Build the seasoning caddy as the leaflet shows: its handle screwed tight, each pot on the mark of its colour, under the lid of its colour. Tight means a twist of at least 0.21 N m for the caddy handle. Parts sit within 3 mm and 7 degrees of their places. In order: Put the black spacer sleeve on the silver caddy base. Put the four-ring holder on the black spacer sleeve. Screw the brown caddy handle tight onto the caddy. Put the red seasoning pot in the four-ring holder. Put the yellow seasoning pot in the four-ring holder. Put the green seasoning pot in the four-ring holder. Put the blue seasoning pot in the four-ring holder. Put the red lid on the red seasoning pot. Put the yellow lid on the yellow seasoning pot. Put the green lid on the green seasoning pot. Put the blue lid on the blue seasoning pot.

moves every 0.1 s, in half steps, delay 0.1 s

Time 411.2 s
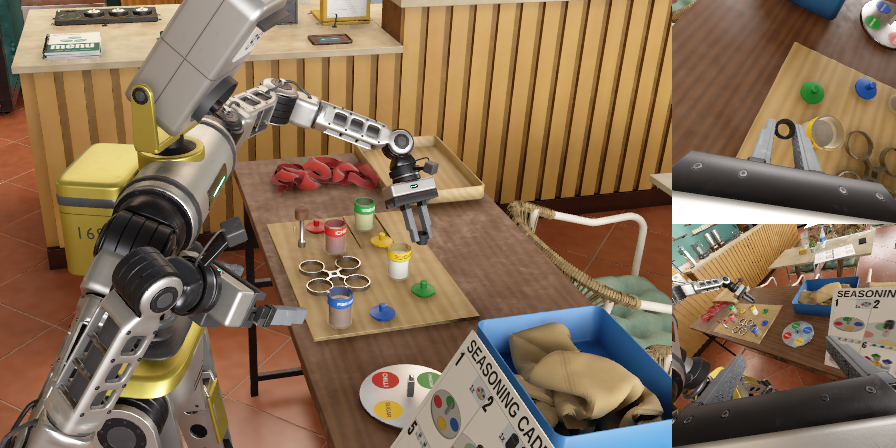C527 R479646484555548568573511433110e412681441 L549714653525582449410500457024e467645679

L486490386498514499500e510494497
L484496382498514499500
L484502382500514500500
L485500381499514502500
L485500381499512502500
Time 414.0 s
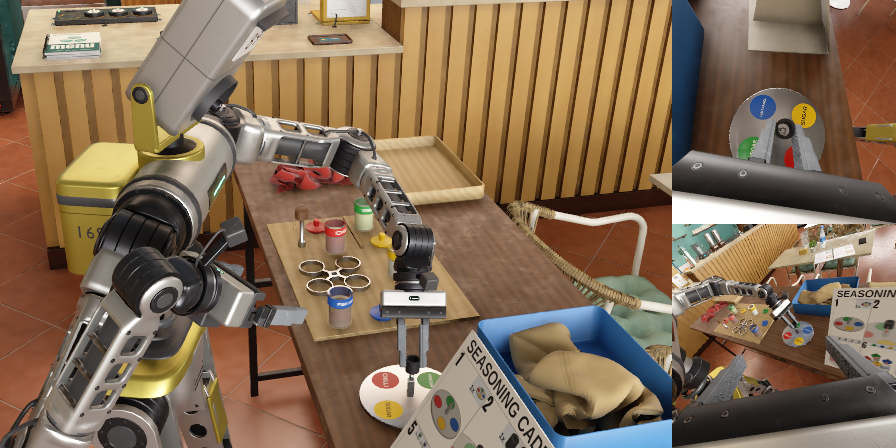C527 R479646484555548568573512433110e412681441 L535720544500582442400500500023e508660641

L500530500
L500532500
L500532500
L500534500
L500536500
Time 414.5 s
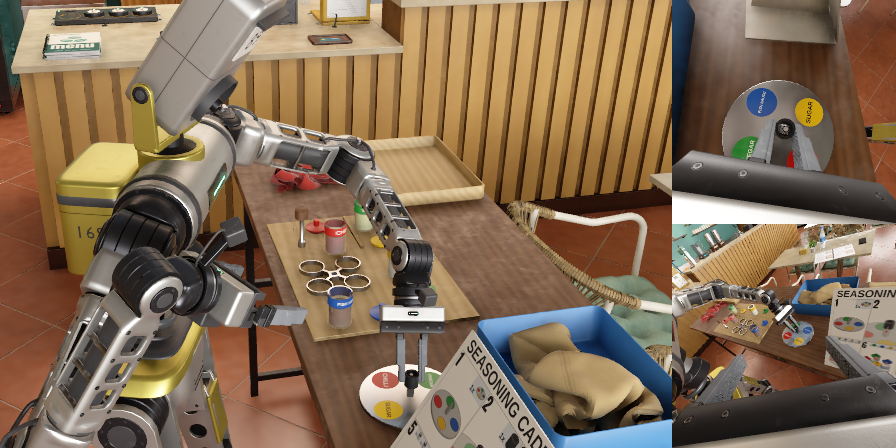C527 R479646484555548568573511433110e412681441 L535729544500582442400500500023e507664639

L500526500
L500512500
L500504500
hold
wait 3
L500500500502500501515
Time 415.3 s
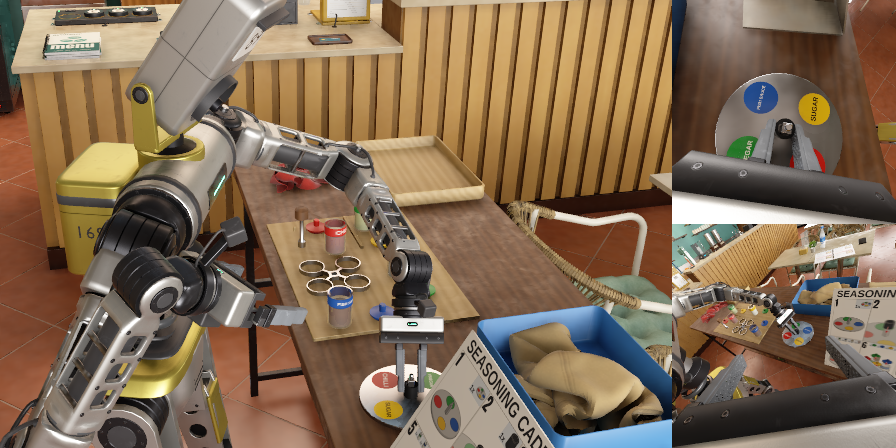C527 R479646484555548568573512433110e412681441 L535733544500582442400500500023e507666639

L500500500502500501513
hold
hold
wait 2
L500490500
L499476502e505482507
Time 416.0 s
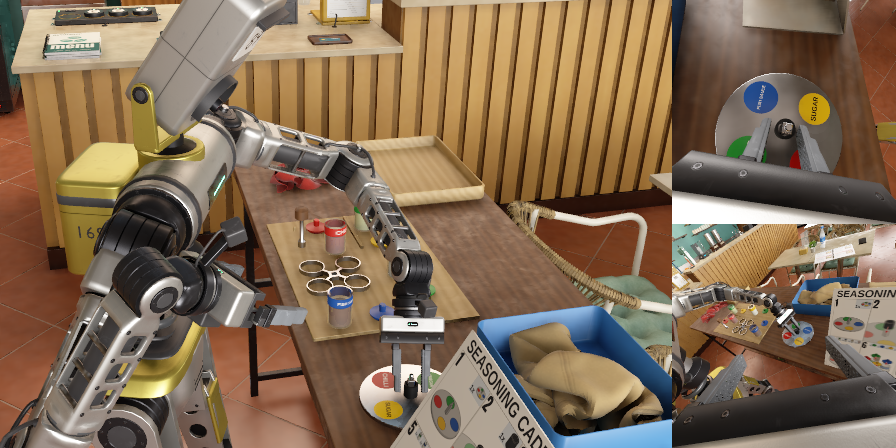C527 R479646484555548568573512433110e412681441 L535732544499582443400499500036e507666638

L499458504501500498500
L497444510503502500506
L489434530506506499500
L482434552510510497507
L475448577514512498500
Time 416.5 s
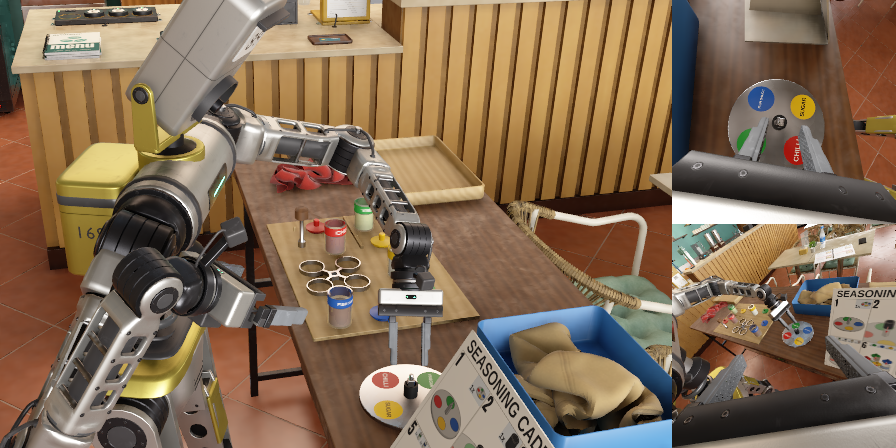C527 R479646484555548568573512433110e412681441 L533717551499585447400501504050e507656646

L468466595517514498507
L462486608518516497500e457462570
L460498614518518497507
L461502617520518498500
L461504617521518496507
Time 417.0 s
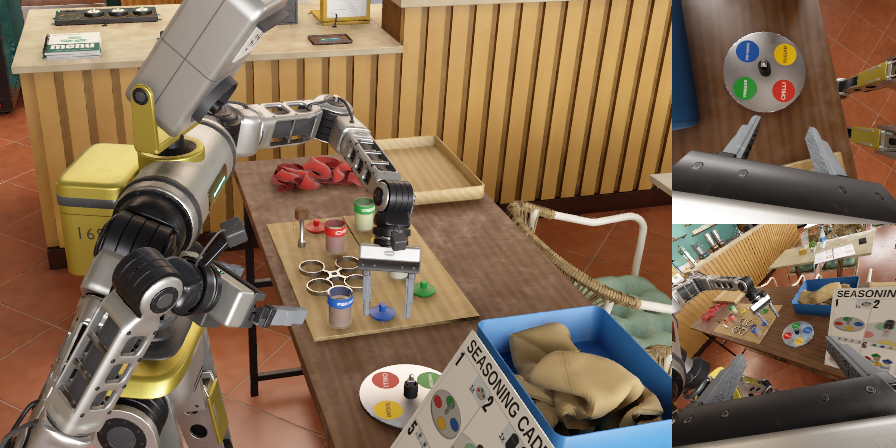C527 R479646484555548568573512433110e412681441 L523712579495592462402503519064e494648664

L461504620519518495500
L461504620519518495507
L461504620519518495500
L462504618520516498507
L462504618520516498500
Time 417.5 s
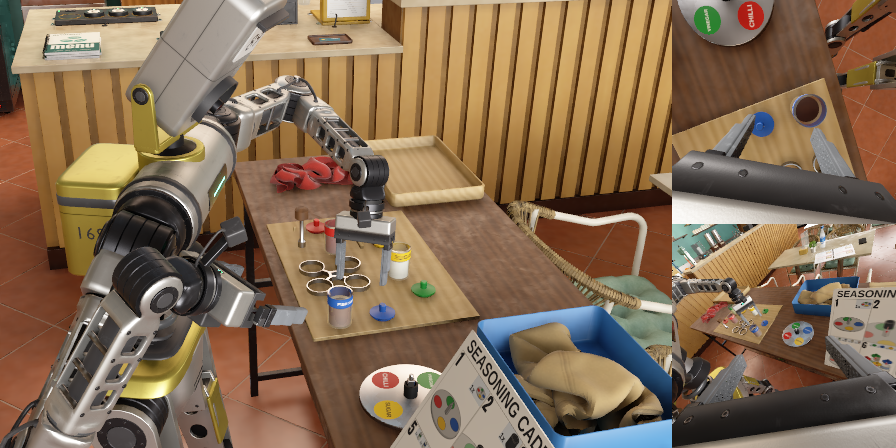C527 R479646484555548568573512433110e412681441 L512713611495598479406503534085e472643678

L462508615519518495503
L464522609519518495500
L467536602518516494500
L475548583515514494500
L481552562512512494500
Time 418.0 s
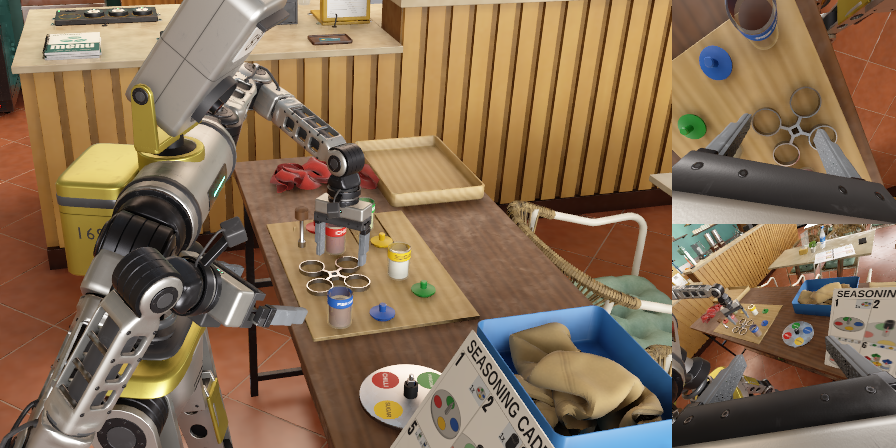C527 R479646484555548568573512433110e412681441 L503720639499600496413501549088e451639683

L490542538508506496500
L495526519504502498500
L498512506503502500500
hold
hold
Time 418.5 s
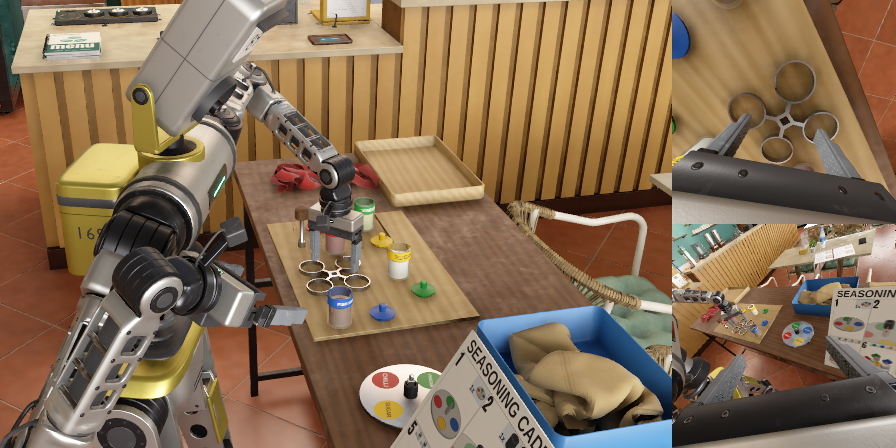C527 R479646484555548568573512433110e412681441 L501727645500600500415500552088e450638683

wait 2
L500508500
L500518500
L499528502
L499534502498500499500
L500526500
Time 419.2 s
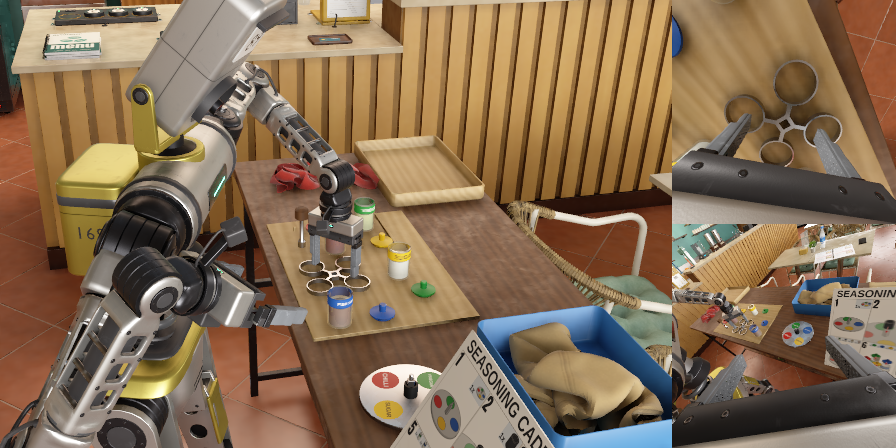C527 R479646484555548568573512433110e412681441 L501731645500600500415500552088e453640683

L500514500
L500506500
hold
hold
L500500500500500500460
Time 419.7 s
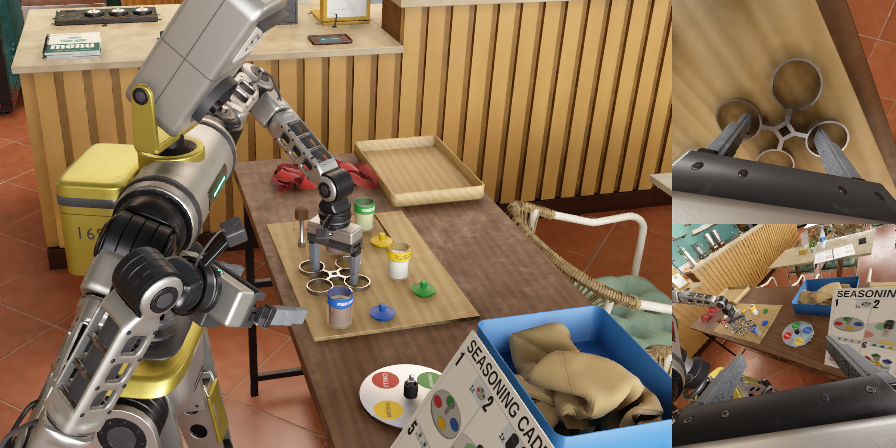C527 R479646484555548568573512433110e412681441 L501734645501600499415501552088e454640683

L500500500500500500460
L500500500500500500460
L501500498500502500490
L500500500500500500490
L500500500500500500490
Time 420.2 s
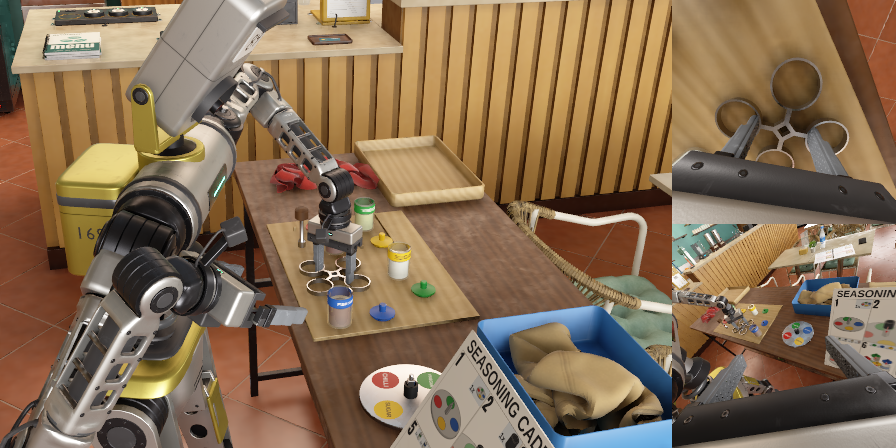C527 R479646484555548568573512433110e412681441 L501734645501600499415501552067e454640683

hold
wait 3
L500488500
L501474498
L502450494
L504432485500502500500
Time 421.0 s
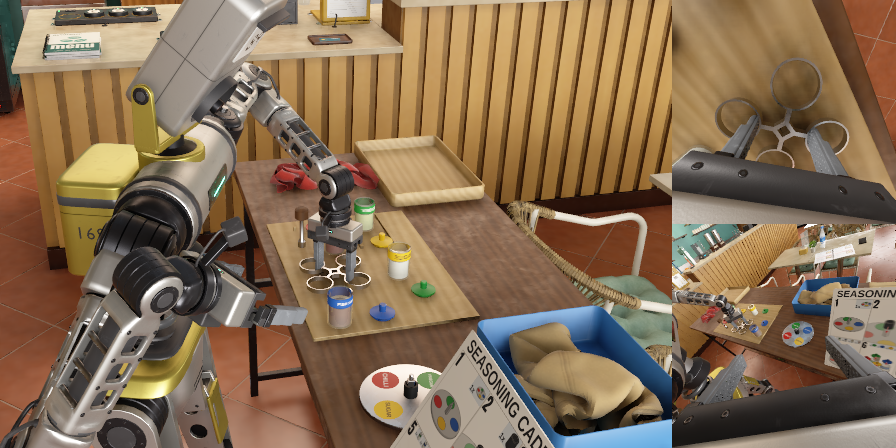C527 R479646485555548568573512433110e412681441 L501731644501600500415501553067e451639683

L512426466500504500500
L518434445502506501500
L527456422502506501500
L532480405499506502500e597522480
L536492393499506502500e616520467
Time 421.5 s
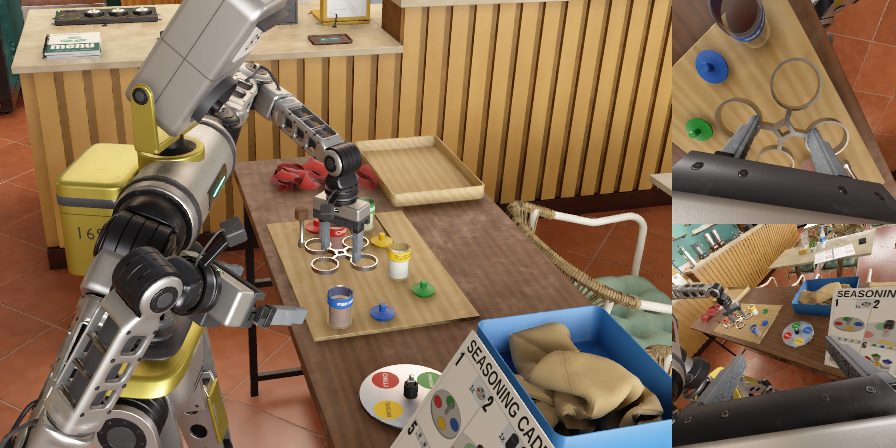C527 R479646484555548568573511433110e412681441 L506715630500600500417500556067e463641681

L539498390500506500500e621518454
L537500389500508500500e618520438
L536500388498508499500e609516431
L537500386498506499500
L538498387500506500500
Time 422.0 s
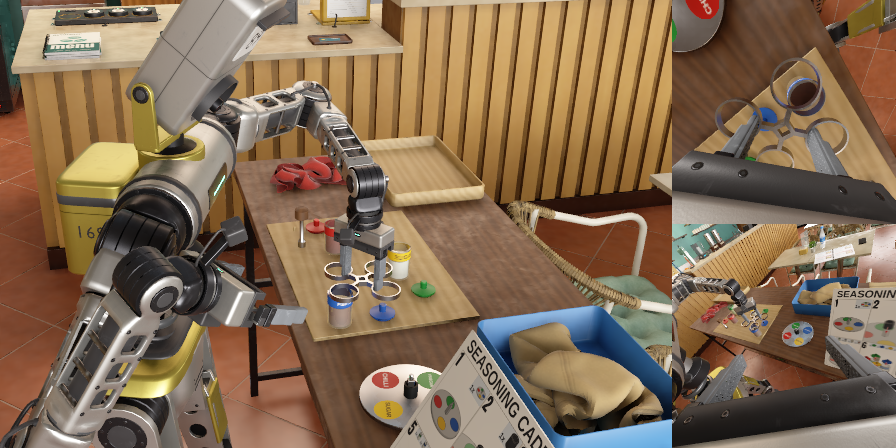C527 R479646485555548568573511433110e412681441 L516715600500600500421500561067e494646664

L538496387500506500500
L536500388498508499500
L537500386498508499500
L537500386498506499500e550504392
L537502389498506499500
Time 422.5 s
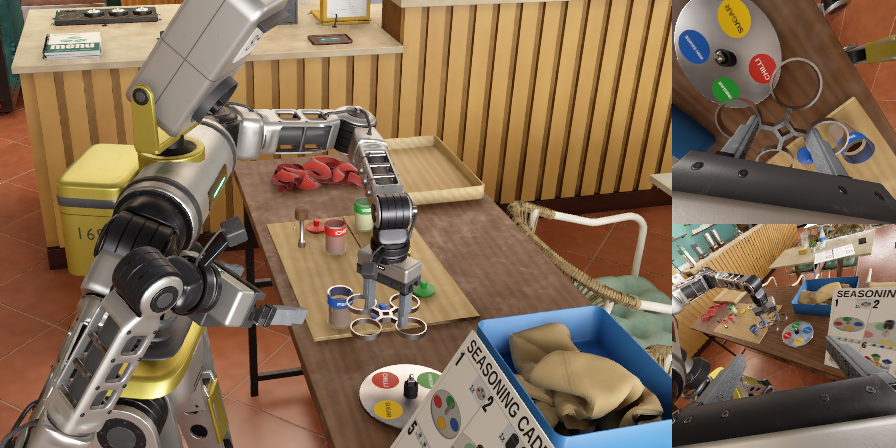C527 R479646485555548568573511433110e412681441 L527715569499600500425499566067e513650636

L535504395498508499500
L529514413
L523522436498504499500
L514524463
L508520483501502498500
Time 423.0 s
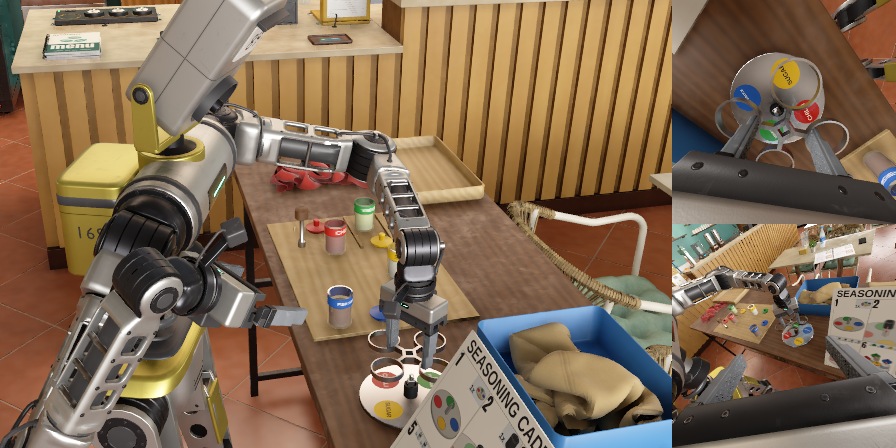C527 R479646484555548568573512433110e412681441 L534718546499600500428499570067e517653614

L502512497
hold
hold
hold
hold
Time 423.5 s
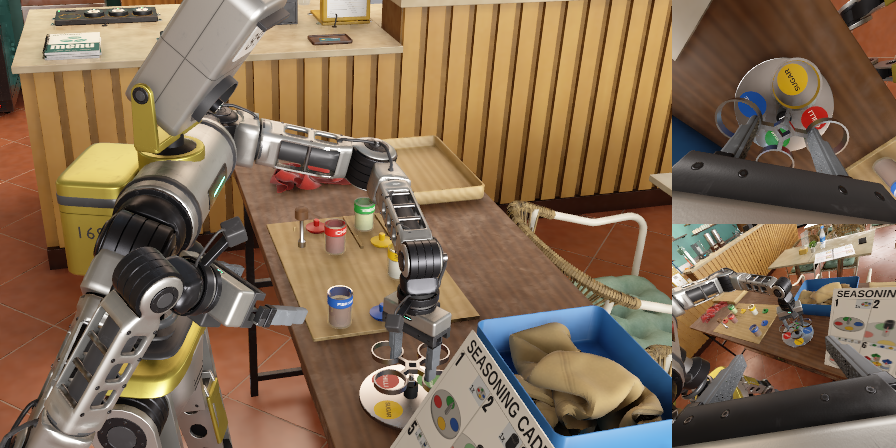C527 R479646484555548568573512433110e412681441 L535721545500600501429499570067e517654613

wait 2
L500504500498500499500
L500510500
L500518500
L500522500
L498520499
L500516500
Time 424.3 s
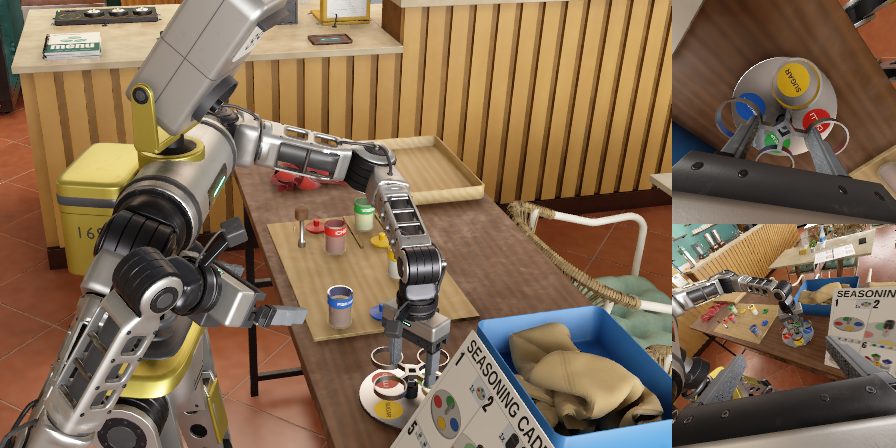C527 R479646484555548568573512433110e412681441 L535725545500600500429500570067e516656613

L500512500e500498500
L501510498
L501508498
L500508500
hold
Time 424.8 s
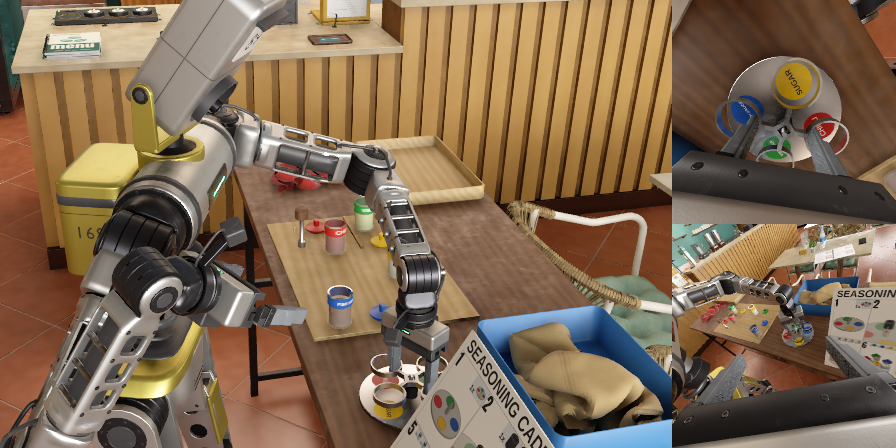C527 R479646484555548568573512433110e412681441 L535728545500600500429500570067e516657612

hold
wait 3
L500502500500500500514
hold
hold
hold
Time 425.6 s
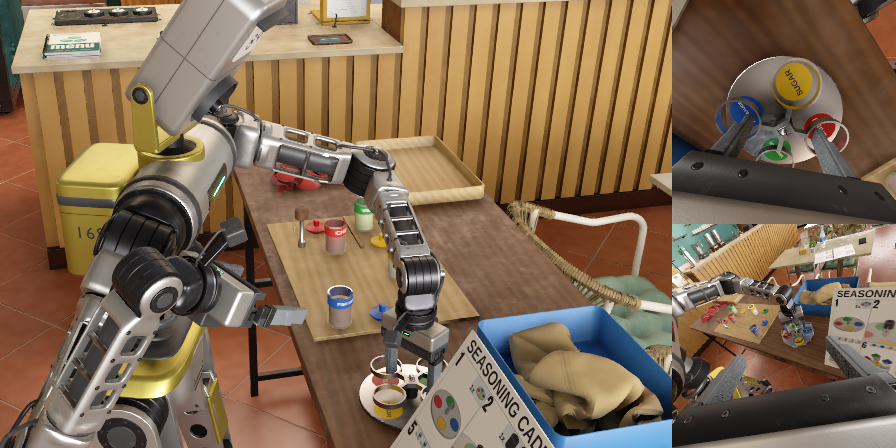C527 R479646484555548568573512433110e412681441 L535729545500600500429500570081e516657613

hold
hold
L500488500
L500476503500502500503
L506460518
L510448536499504502492
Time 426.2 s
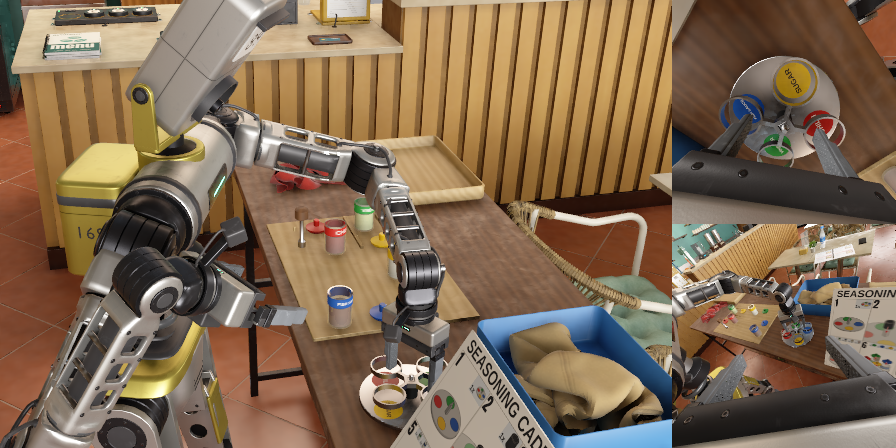C527 R479646484555548568573512433110e412681441 L535724546500600500429500571084e517655615

L518440561499506502500
L524440583500510500496
L525440597500510500500e486460586
L523446603500512500497e478464585
L513456605502512501500e470470586
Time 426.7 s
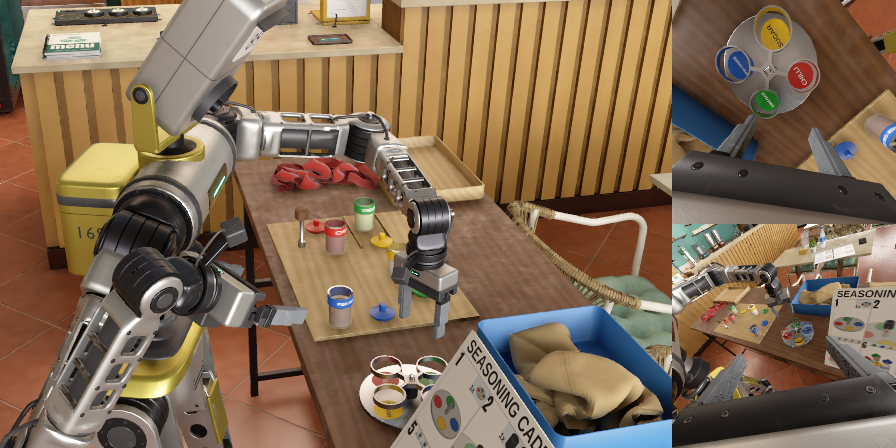C527 R479646484555548568573512433110e412681441 L541708568501600499436501577069e514645636

L500468610502512501497
L482480613500512500500
L467492615500510500497
L460500614502510501500
L456502613502512501497
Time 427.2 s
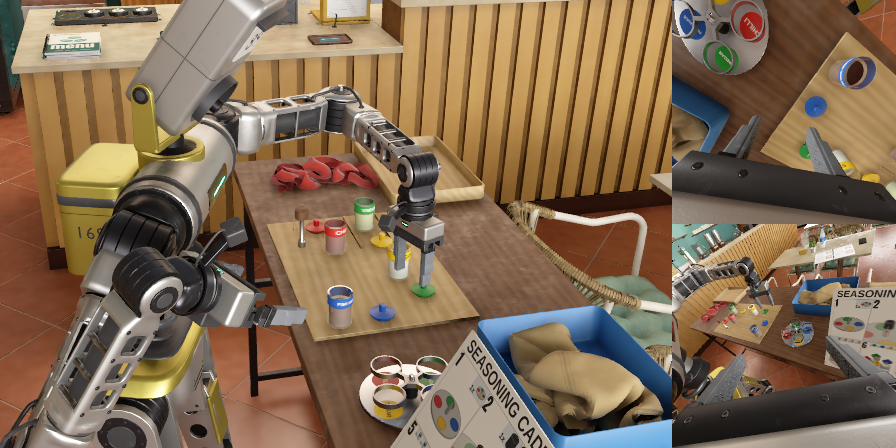C527 R479646485555548568573512433110e412681441 L535703599501600499444501583063e497642661

L455502615502512501500
L456500616502512501500
L457500614500512503500
L456500613499510502495
L456502613500510500500
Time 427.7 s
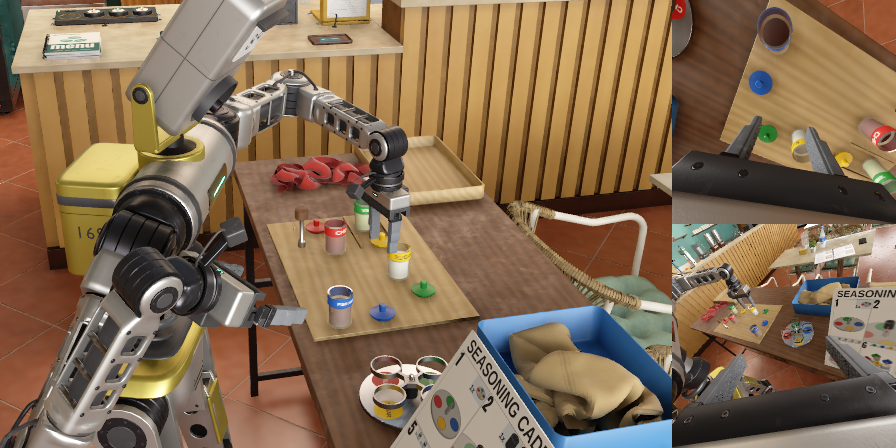C527 R479646484555548568573512433110e412681441 L523703630500600499454501589055e469640679

L455502615502512501497
L452500612502512501500
L445500607500512500500e399490511
L431502596500512500500e395494503
L420504587502512501500e394496495
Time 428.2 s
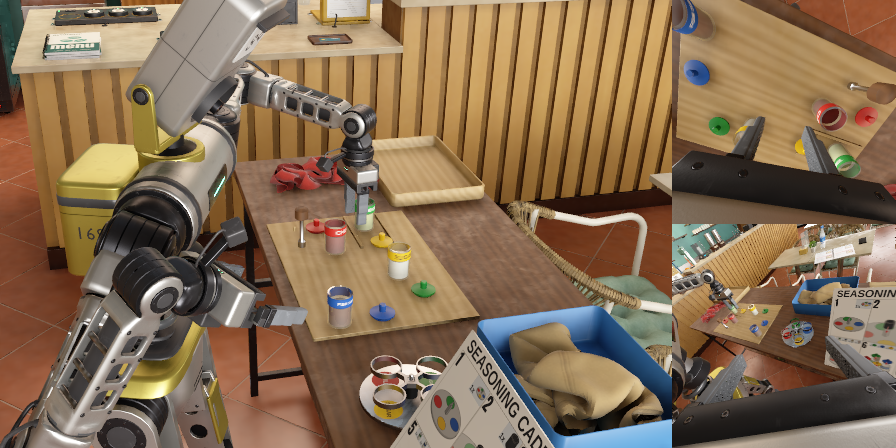C527 R479646485555548568573512433110e412681441 L508703660500600499464501593052e440637683

L412504578502512501500
L407506572500512500500
L416508561500510500500
L433510549502508501500
L457512532
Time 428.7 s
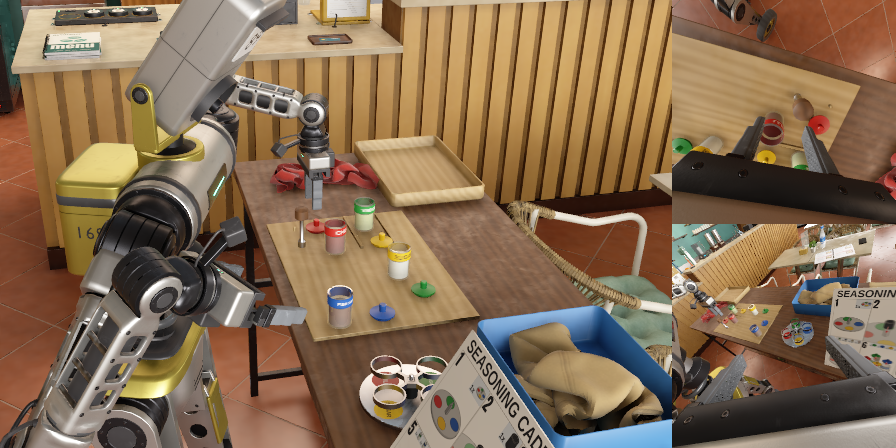C527 R479646484555548568573511433110e412681441 L485705678500600499474501596052e415634677

L478510518500502500500
Le492506497
hold
L500500500
hold
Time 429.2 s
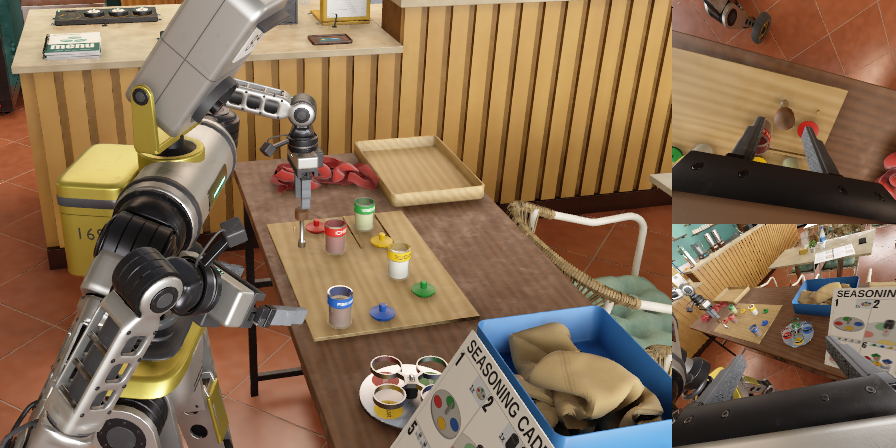C527 R479646484555548568573512433110e412681441 L483706680500600499474501597052e413634676

hold
L500502500502490501500
L500506500502480501500
L500516500500472500500
L499524502500466500500
L498534499502474501500
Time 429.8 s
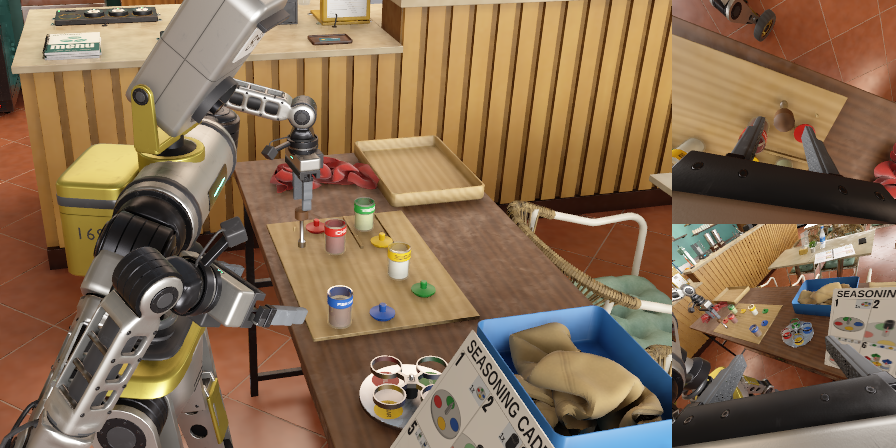C527 R479646484555548568573511433110e412681441 L482709680500600500459500591052e413634677

L498538499503488500500e512508504
L500530500e503512502
L502516501e506506502
L500506500
hold
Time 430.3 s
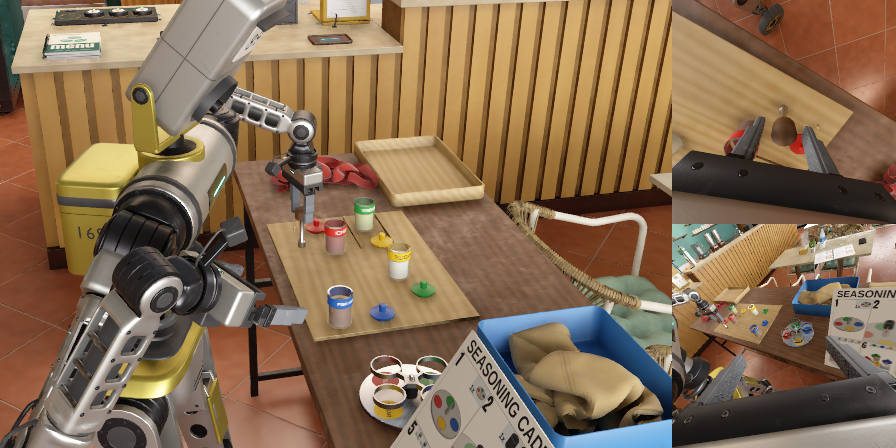C527 R479646484555548568573511433110e412681441 L482716680500600501451499587052e415635677

hold
L499500502500500500460
L500500500500500500460
L500500500500500500465
hold
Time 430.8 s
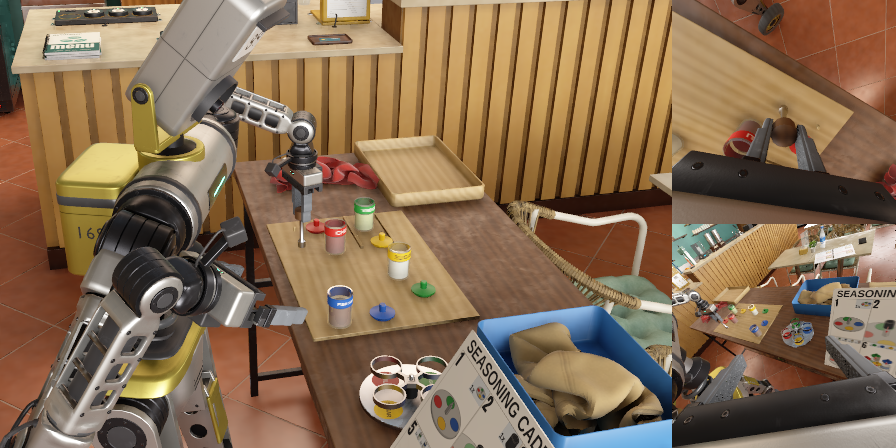C527 R479646484555548568573512433110e412681441 L482716680500600501451499587031e415635677

hold
hold
L500490500
L500476500
L500454500
L500436500
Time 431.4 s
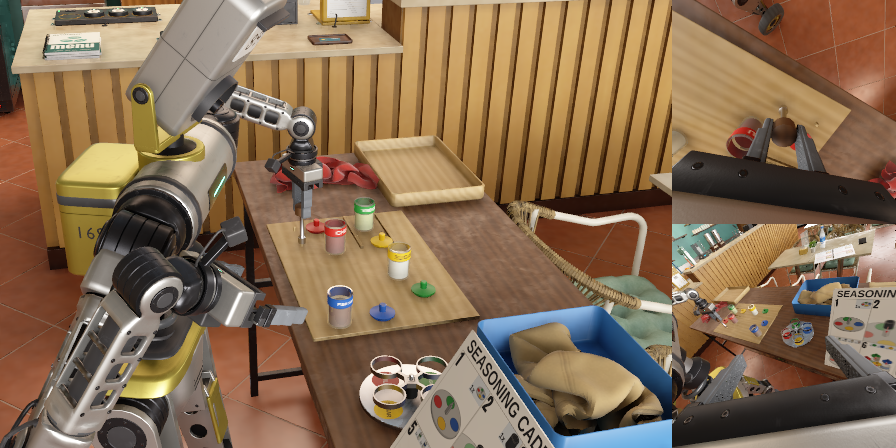C527 R479646485555548568573512433110e412681441 L482711680500600501451499587031e413634677

L505428497499498502500e488498496
L512428492e500500500
L531440477500494500500e523504510
L554458461500490500500
L578476444500486500500
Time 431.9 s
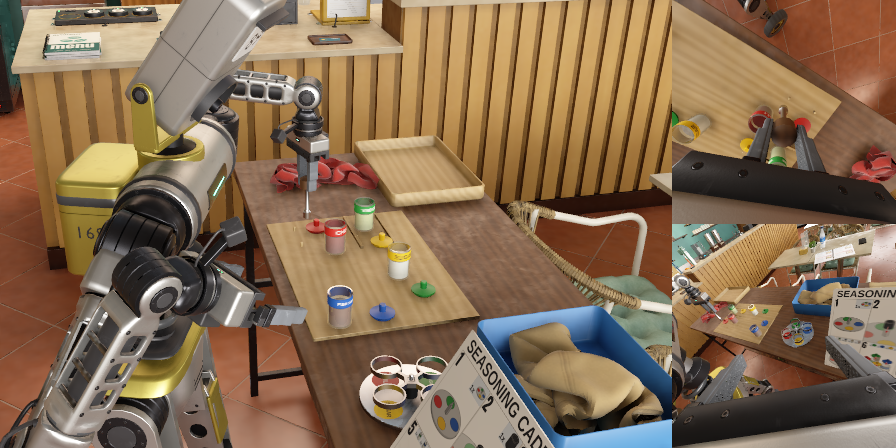C527 R479646484555548568573511433110e412681441 L489694676500600501447499585031e417634678

L593490431500484500500
L596494421500484500500
L590496416498482499500
L575498406498480499500
L562498396498482499500
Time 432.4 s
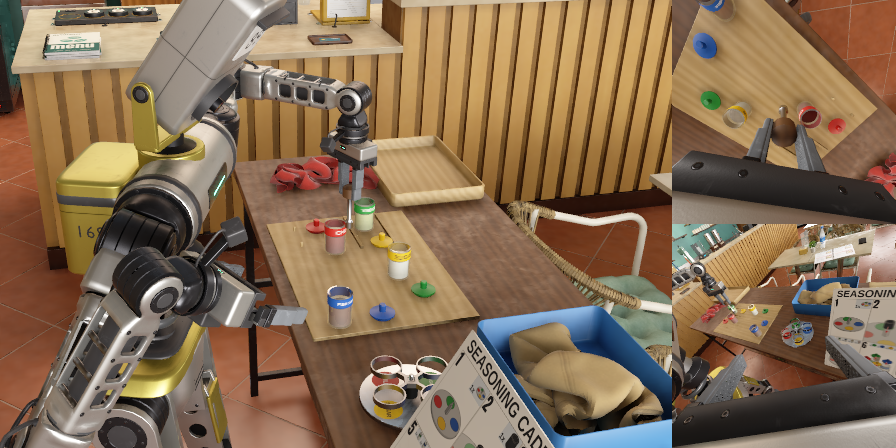C527 R479646485555548568573512433110e412681441 L513692654499600500434499575031e448636683

L554498387500482500500
L549498383501482498500
L545500382500482497500
L543500381498480499500e610506455
L545498382498480499500e609506441
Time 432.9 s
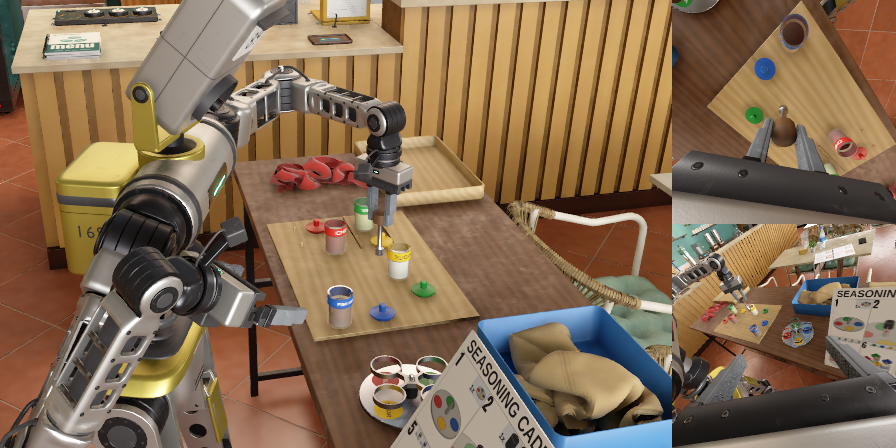C527 R479646485555548568573511433110e412681441 L526692622499600500422500562031e478640675

L547498384500482500500e606504431
L545500382500482500500
L545498382498482499500
L542498380498482499500
L535504382498482499500
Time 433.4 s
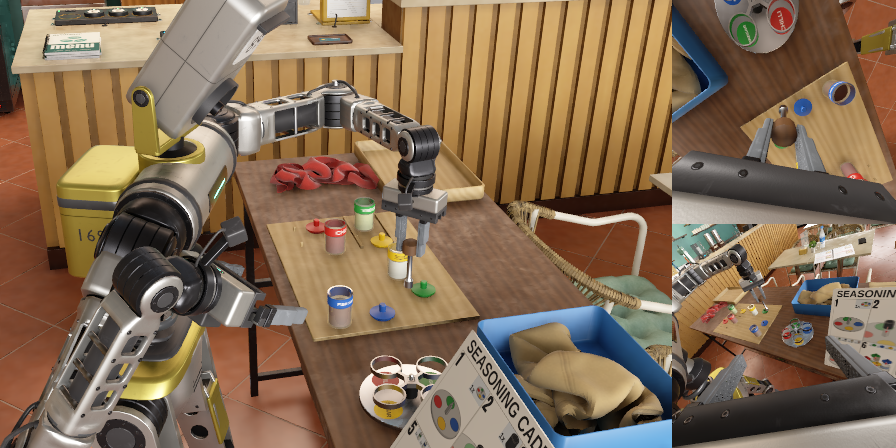C527 R479646484555548568573511433110e413681440 L539691590499600500412499548031e505641653

L521510381498482499500
L505516381498482499500
L487522382500482497500
L474526385500482497500e527508409
L473528399498484499500
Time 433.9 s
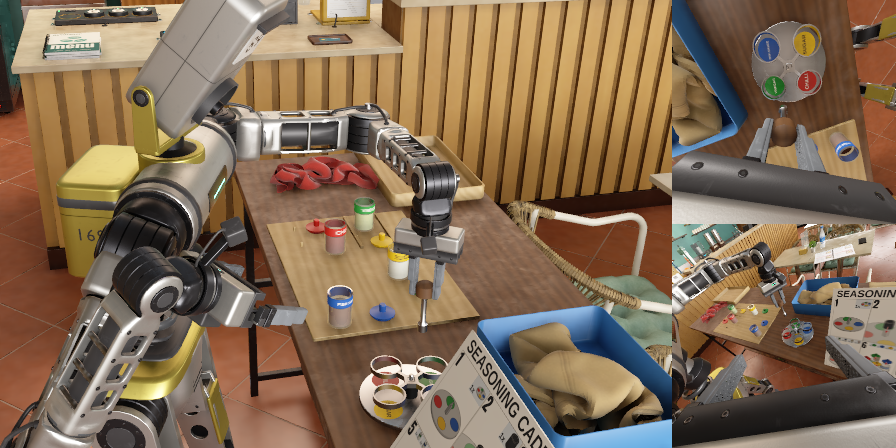C527 R479646484555548568573512433110e412681441 L539696557500600500405500532031e517644626

L477528420497488500500
L484524449499492502500
L493514474500496500500
L497506490
hold
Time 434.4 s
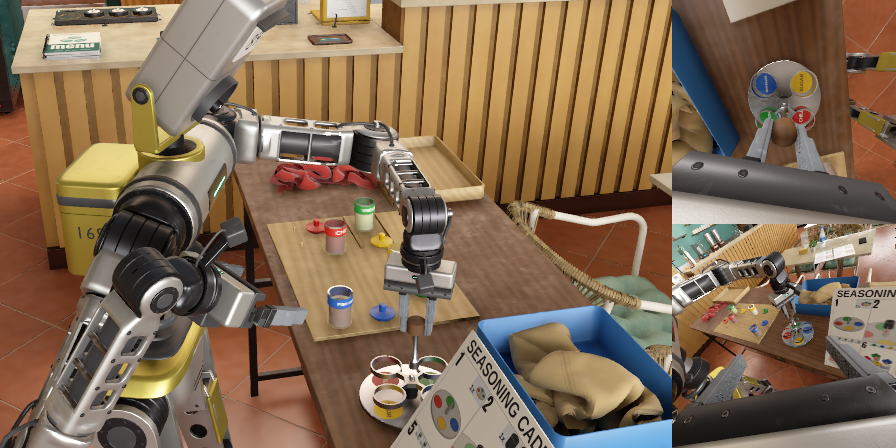C527 R479646484555548568573512433110e412681441 L535701545500600500403500526031e518647615

hold
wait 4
L500506500
L498512499502500501500
L498516499
L498518499502500501500
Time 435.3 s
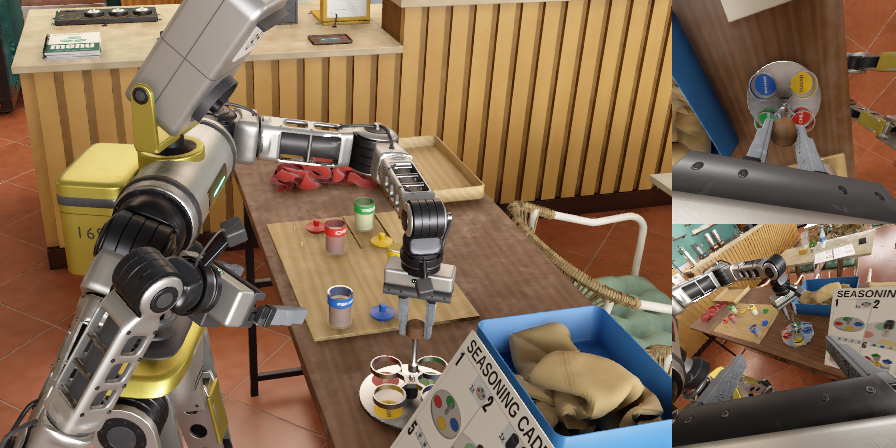C527 R479646484555548568573512433110e412681441 L535703545499600500403499526031e518648614

L500516500
L500512500
L500508500
L500508500
hold
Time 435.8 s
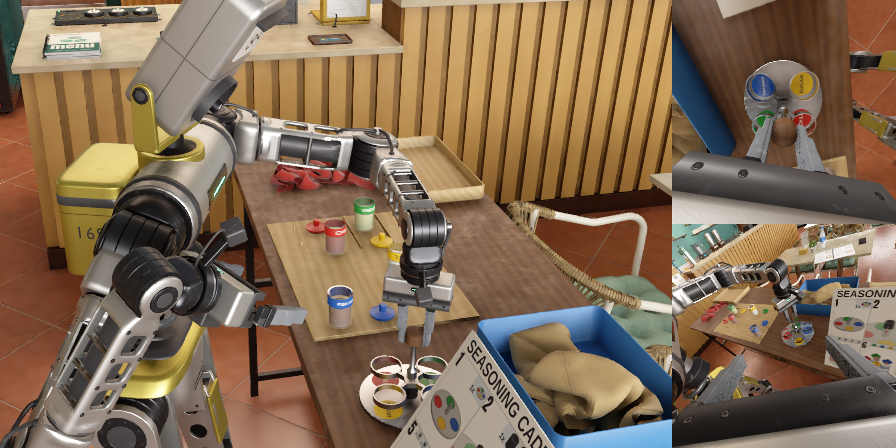C527 R479646485555548568573511433110e412681441 L535706545499600501403499526031e518649614

hold
L501502498
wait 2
L501502498500548500500
L501502498499596502500e501492498
L501502498499616502500
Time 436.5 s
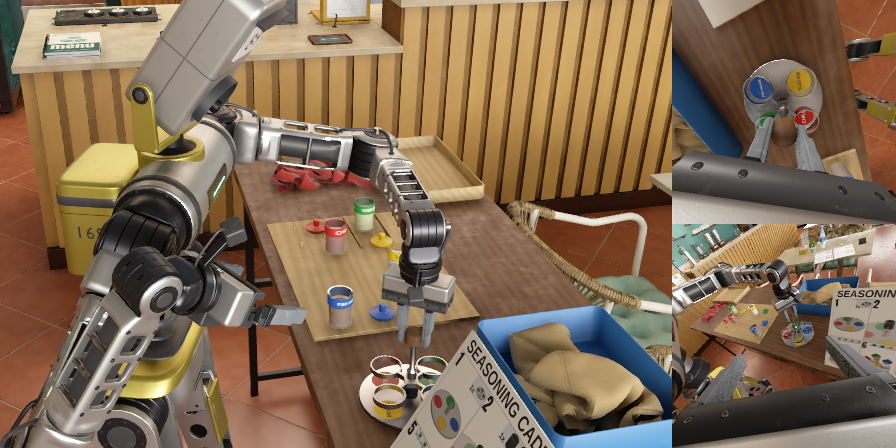C527 R479646485555548568573511433110e412681441 L535706545499600501418499557031e518648614

L501502498499618504500
L501502498499618504500e501490498
L501502498499618504500
L501502498500618503500
L501502498500618503500
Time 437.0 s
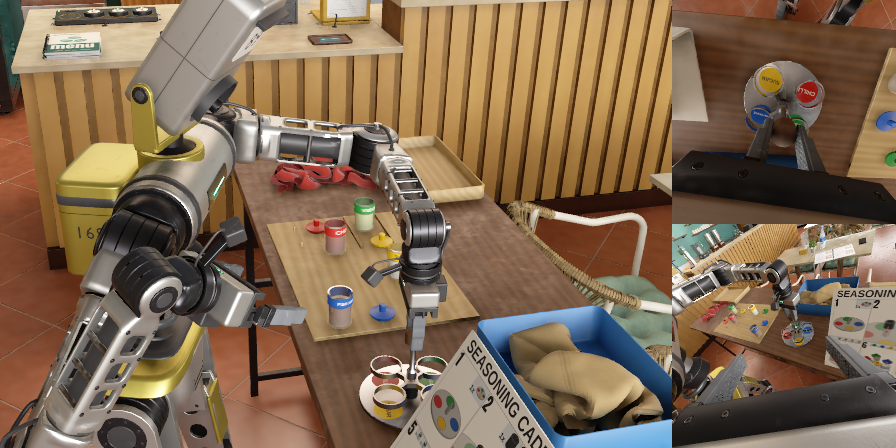C527 R479646485555548568573511433110e412681441 L535706545499600501513499599031e518647614

L501502498500618503500e501494496
L501502498500618503500
L501502498498618503500
L501502498498616503500e501494498
L501502498498616503500
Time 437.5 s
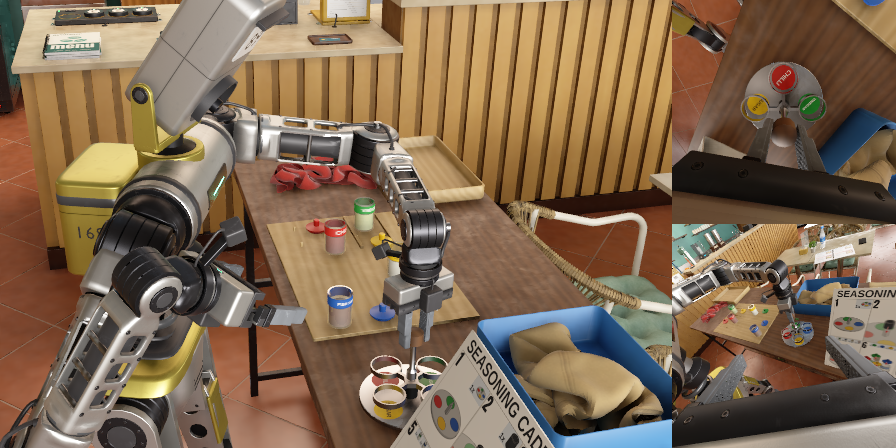C527 R479646485555548568573511433110e412681441 L535707545499600501594500534031e518645614

L501502498498618503500
L501502498498618503500
L501502498499618504500e500492500
L501502498499618504500
L501502498499618504500
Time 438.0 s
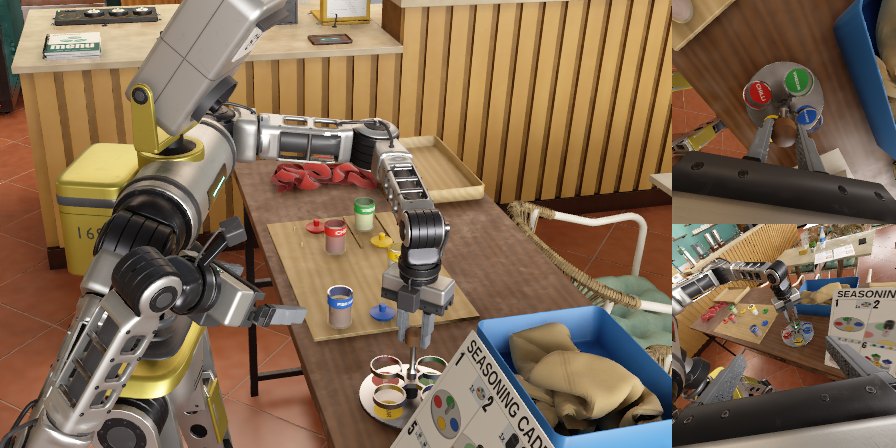C527 R479645485555548568573511433110e412681441 L535707545500600501573501432031e519644614

L501502498499618504500
L501502498499618504500e501496496
L501502498499618504500
L501502498500618503500
L501502498500618503500
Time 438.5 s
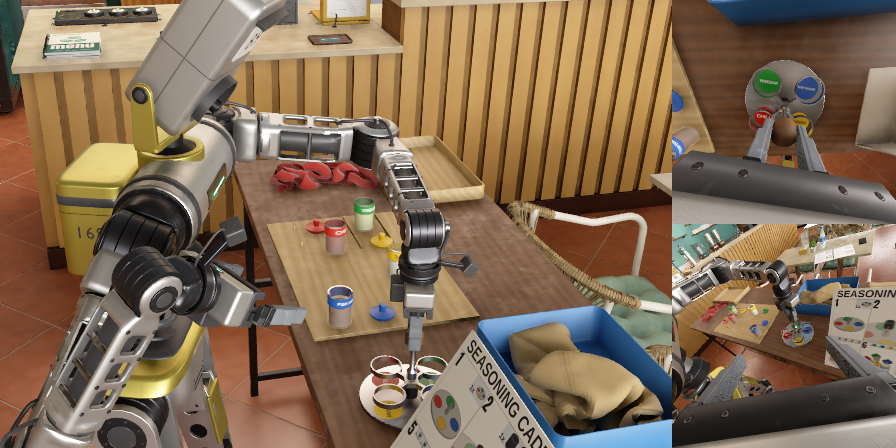C527 R479646485555548568573511433110e412681441 L535707545499600501473501404031e519644614

L502502497500618503500e500496497
L502502497499618504500
L502502497498610503500
L502502497499568502500
L502502497499524502500
